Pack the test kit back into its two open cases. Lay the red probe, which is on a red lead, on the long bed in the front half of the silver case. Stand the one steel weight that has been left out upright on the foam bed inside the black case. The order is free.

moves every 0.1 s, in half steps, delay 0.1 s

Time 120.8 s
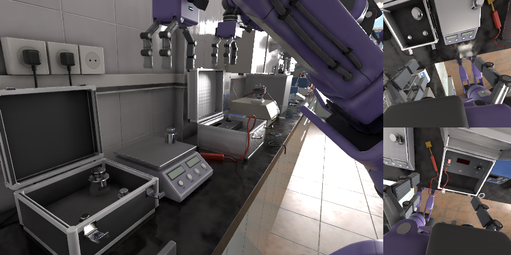C516 R537496495500600500553500585128e616462503 L488502393500600500553500585128e502467315

hold
R497500495500504500500
R492500488500510500494
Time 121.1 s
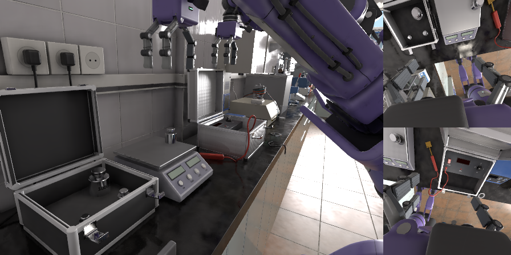C516 R537496495500600500553500585128e616462503 L488502393500600500553500585128e502467315

R485500478500520500500
R479500469500528500491e476500497
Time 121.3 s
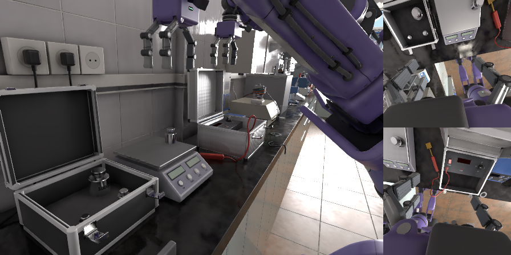C516 R536496494500600500558500582123e615462502 L488502393500600500553500585128e502467315

R474500462500532500500e471502496
R474502462500534500495e473492489
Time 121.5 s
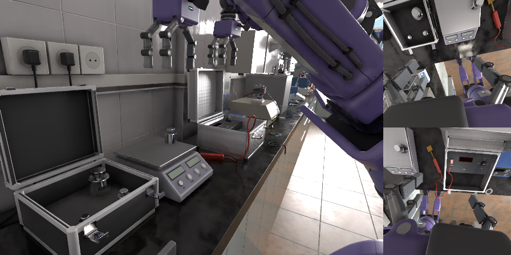C516 R533496490500600500567500574118e613462502 L488501393500600500553500585128e502467315

R473500460500534500500
R473498460500536500495
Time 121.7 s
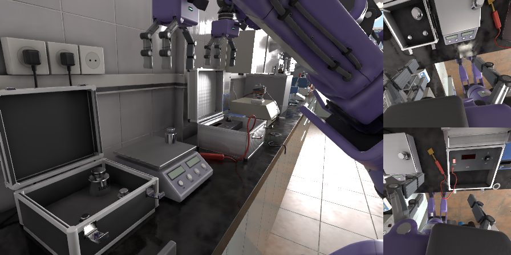C516 R530496486500600500576500564113e610461501 L488502393500600500553500585128e502467315

R473500460500536500500
R474504462498534501496
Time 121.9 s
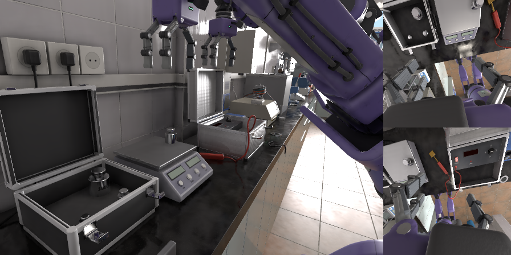C516 R527496481500600500585500553108e606459499 L488501393500600500553500585128e502467315

R478514467498534501500
R481526472500536500495e479506497
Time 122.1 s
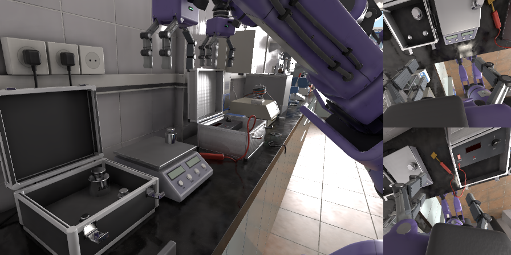C516 R524496477500600500591500541104e603458497 L488502393500600500553500585128e502467315

R487538480500536500500e485514506
R493544493500534500496
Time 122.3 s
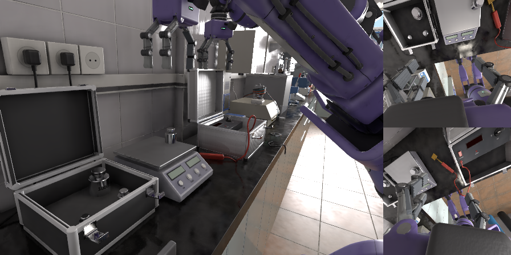C516 R522500474500600500596500528099e601459497 L488501393500600500553500585128e502467315

R497546499498534501500
R500546500498536501495
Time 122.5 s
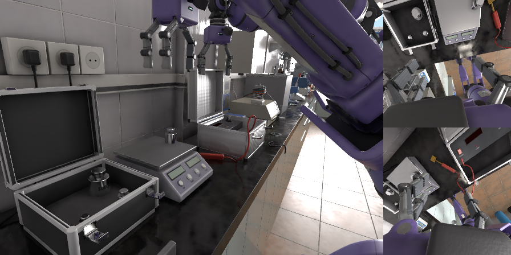C516 R522505473500600500599500515096e600460497 L488502393500600500553500585128e502467315

R502548499500536500500
R500548500500534500496e502522513
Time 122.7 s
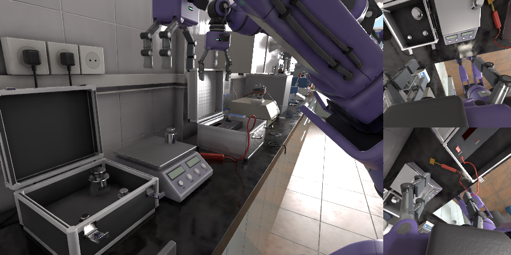C516 R522510473500600500600500501091e601462499 L488502393500600500553500585128e502467315

R500546500500534500500e500526514
R501546502500536500495
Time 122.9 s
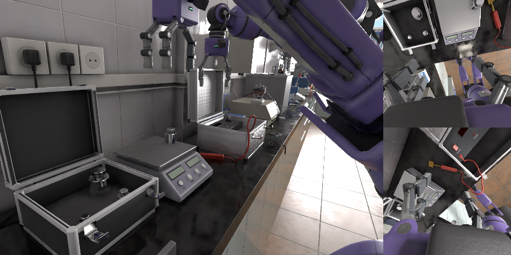C516 R522516473500600500599500487087e601464500 L488502393500600500553500585128e502467315

R500546500500536500500
R500548500500534500495
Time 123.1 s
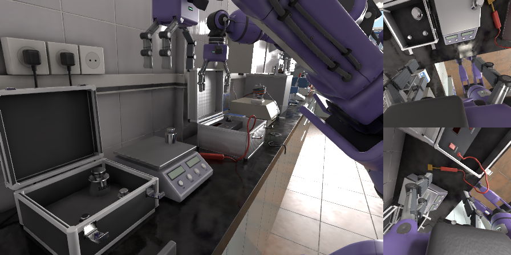C516 R522521474500600500596500473082e601466501 L488502393500600500553500585128e502468315

R500548500500534500500
R500546500498536501496
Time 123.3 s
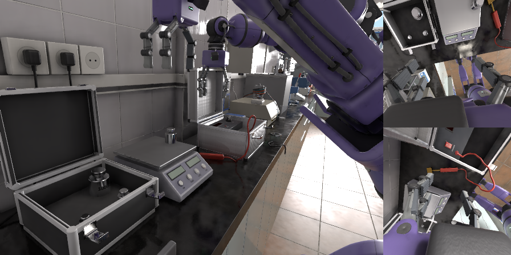C516 R522526473500600500592500461077e601467502 L488501393500600500553500585128e502467315

R500548500498536501500
R500546500500534500496e499504503
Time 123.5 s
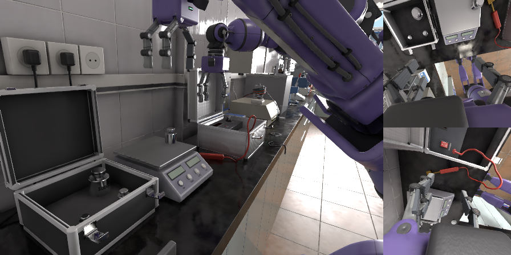C516 R522531473500600500585500448073e601469503 L488502393500600500553500585128e502467315

R500546500500534500500
R500546500501534502495
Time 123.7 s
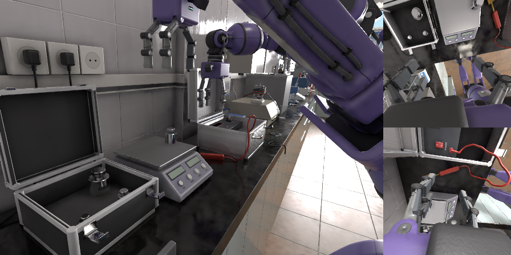C516 R522537473500600500578500437069e600470503 L488501393500600500553500585128e502467315

R500548500500536500500
R500546500500536500496
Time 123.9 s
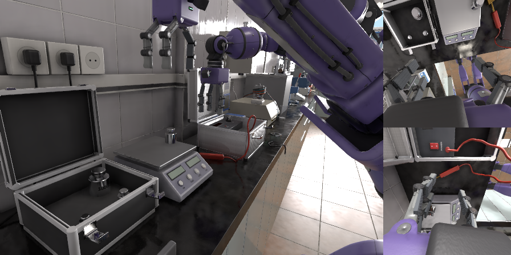C516 R522542473500600500568500427064e600471503 L488502393500600500553500585128e502467315

R500548500500534500500
R500548500500534500495e494508502
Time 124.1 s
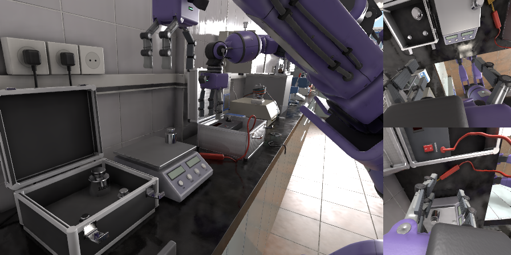C516 R522547473500600500557500418060e599472504 L488502393500600500553500585128e502467315

R500546500500536500500e493506500
R500546500500536500496e491508501
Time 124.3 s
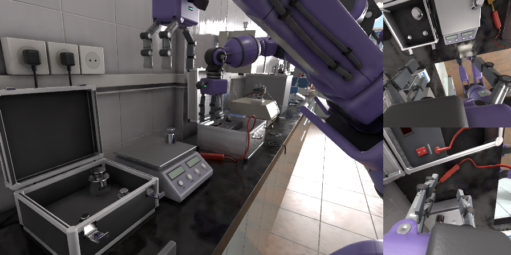C516 R522553473501600500546500411055e598473504 L488502393500600500553500585128e502467315

R500546500500534500500
R500548500501534502497
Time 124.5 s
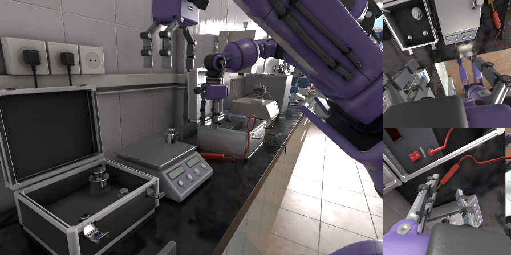C516 R522558473501600500533500406051e597474504 L488501393500600500553500585128e502467315

R500548500501536502500
R502546499500536500500
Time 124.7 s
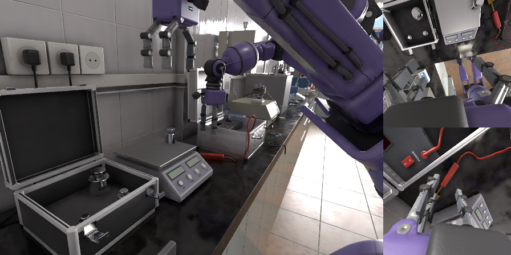C516 R522563473500600500520500402048e596476504 L488502393500600500553500585128e502467315

R500544500498534501500
R500544500498532501500
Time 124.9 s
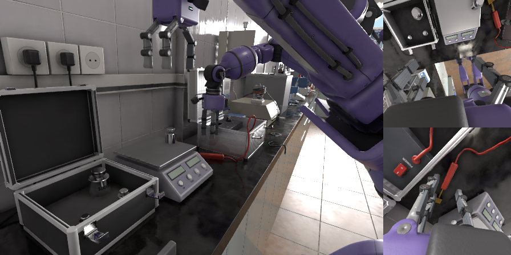C516 R522568473500600500506500400048e594477505 L488502393500600500553500585128e502467315

R501540502500524500500e489506498
R500534500500514500500
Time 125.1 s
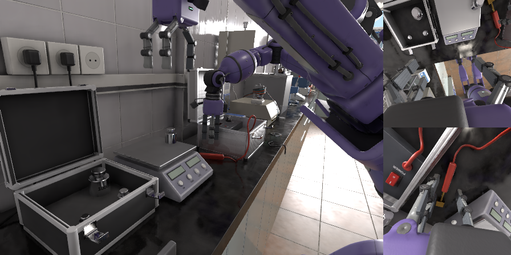C516 R522573473500600500495500400048e593479505 L488502393500600500553500585128e502467315

R500522500500506500500
hold
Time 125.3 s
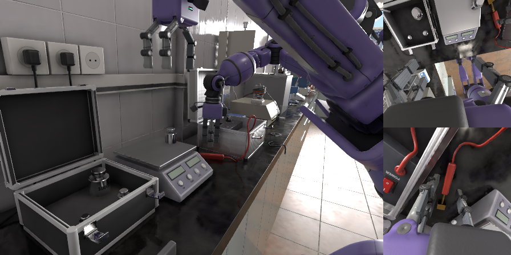C516 R522577473501600500490500400048e592480505 L488502393500600500553500585128e502467315

hold
R500500500
hold
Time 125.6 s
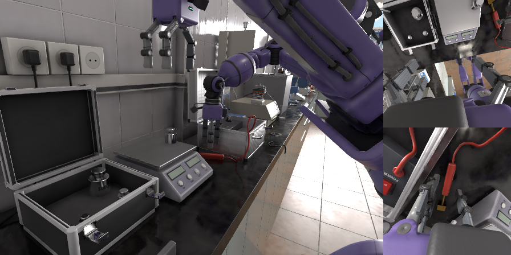C516 R522577473500600500490500400048e592480505 L488501393500600500553500585128e502467315

R500510500
R500524500501502502500
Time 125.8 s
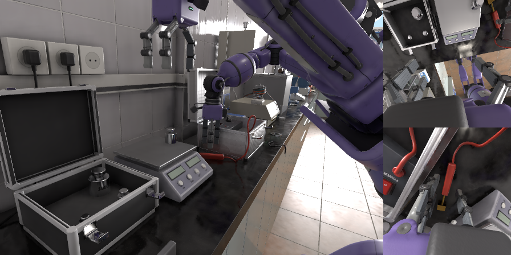C516 R522578473500600500490500400048e592480505 L488502393500600500553500585128e502467315

R502540499
R501550497
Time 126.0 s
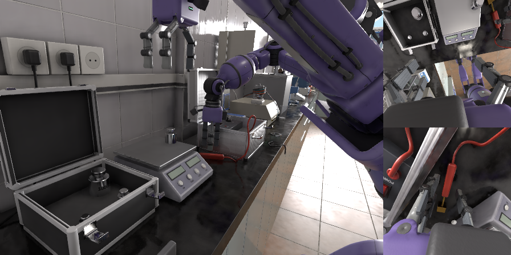C516 R522581473500600500489500401048e591481505 L488502393500600500553500585128e502467315

R499548498
R500536500
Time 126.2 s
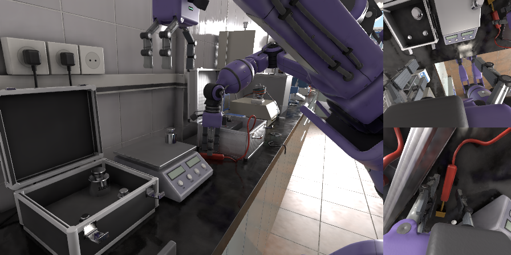C516 R522587473500600500489500401048e589484505 L488502393500600500553500585128e502467315

R500520500
R502506499
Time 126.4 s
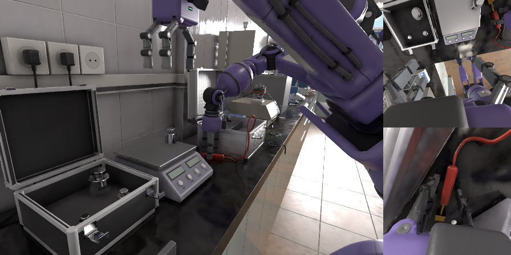C516 R522590473500600500489500401048e588486505 L488502393500600500553500585128e502467315

hold
R500500500500502500464
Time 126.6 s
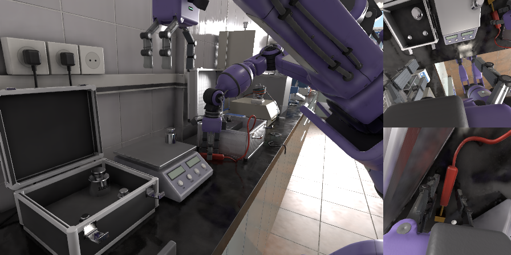C516 R522591473500600500489500401048e588486505 L488502393500600500553500585128e502467315

hold
R500500500500500500500
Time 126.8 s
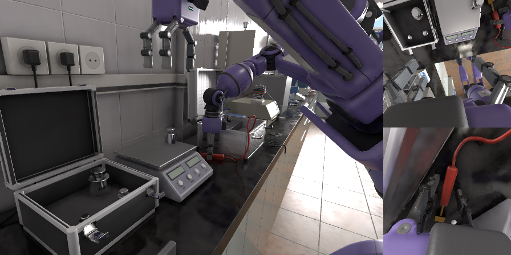C516 R522591473500600500488500401048e588486505 L488502393500600500553500585128e502467315

hold
hold
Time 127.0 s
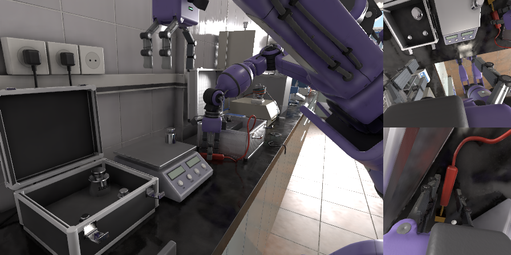C516 R522591473500600500489500401038e588486505 L488502393500600500553500585128e502467315

hold
hold
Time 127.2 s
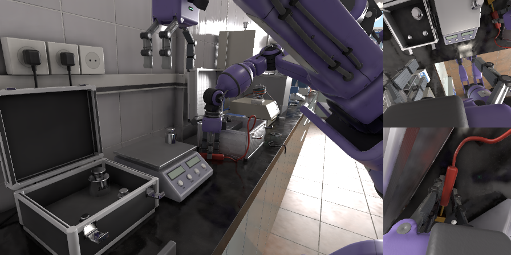C516 R522591473500600500489500401023e588486505 L488502393500600500553500585128e502467315

hold
R500480500
R500458500e513476498
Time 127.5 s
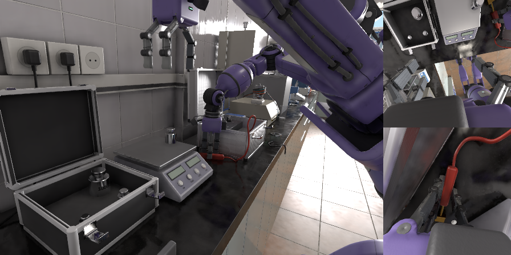C516 R522591473500600500489500401023e588486505 L488502393500600500553500585128e502467315

R500430500e522462497
R500408500e527460496
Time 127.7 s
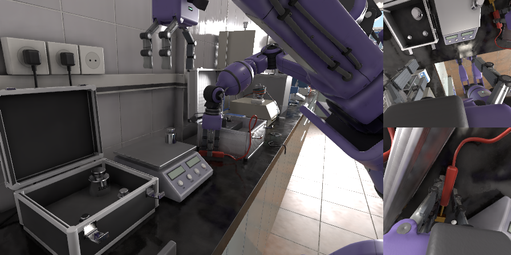C516 R522588473500600500489500401023e589484505 L488502393500600500553500585128e502467315

R500396500e528460495
R500398500500498500500e527460494
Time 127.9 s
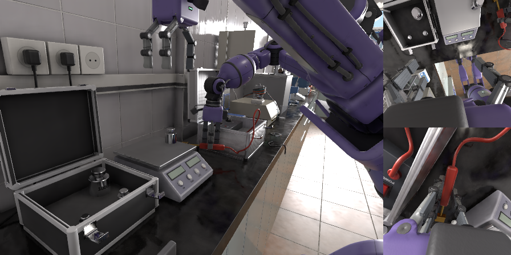C516 R522576473499600500489500401023e592480505 L488502393500600500553500585128e502467315

R500402500500486500500e525466495
R507410503499474498500e527474496
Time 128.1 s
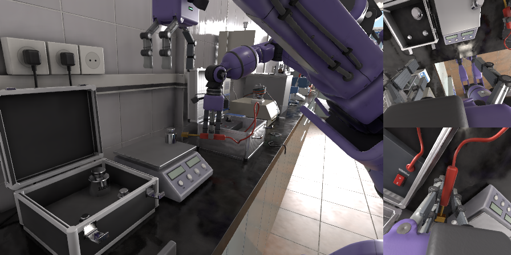C516 R522565473499600500489500401023e596475504 L488502393500600500553500585128e502467315

R524426518499466498500e541482504
R540440534500464500500
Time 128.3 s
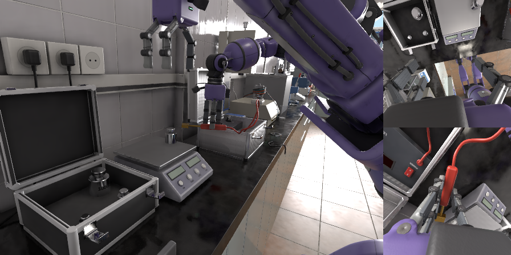C516 R523555473499600500499500400023e599472504 L488502393500600500553500585128e502467315

R555462545502464499500
R565484550501466497500
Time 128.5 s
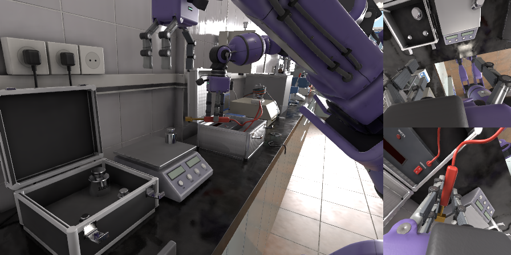C516 R527548477499600500513500401023e606471505 L488502393500600500553500585128e502467315

R568494553499466498500
R568498553500464500500
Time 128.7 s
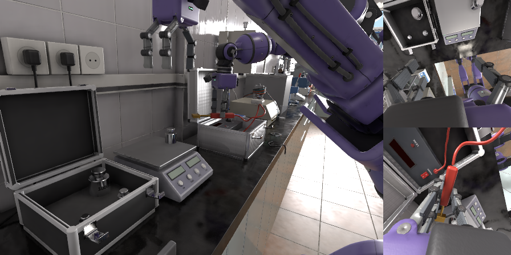C516 R534546482499600500526500404023e614473508 L488502393500600500553500585128e502467315

R568500553502464499500
R568500553501464497500e574520505
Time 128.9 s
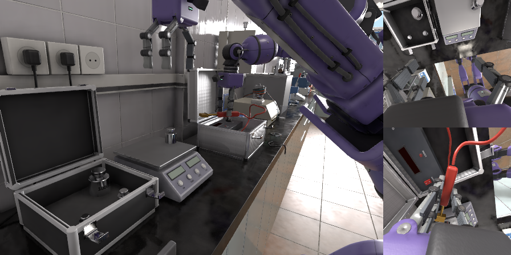C516 R542545488499600500540500408023e624476510 L488502393500600500553500585128e502467315

R568500553501464497500e573518501
R568502553502464499500
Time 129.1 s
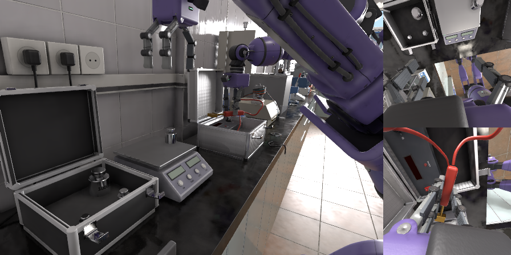C516 R549545494499600500552500415023e632479511 L488502393500600500553500585128e502467315

R568508553502464499500
R566516552501464497500
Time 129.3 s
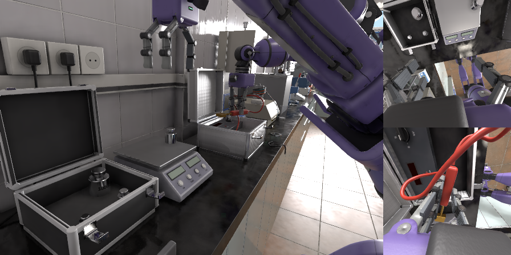C516 R557546500499600500563500423023e641481511 L488502393500600500553499585128e502467315

R556536544502466499500
R544556536502468499500
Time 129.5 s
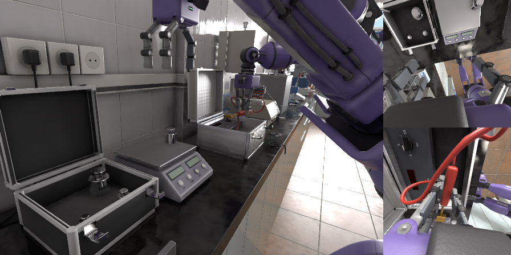C516 R564547506500600500574500432023e649485510 L488502393500600500553500585128e502467315

R523574520500476500500
R508584509500486500500
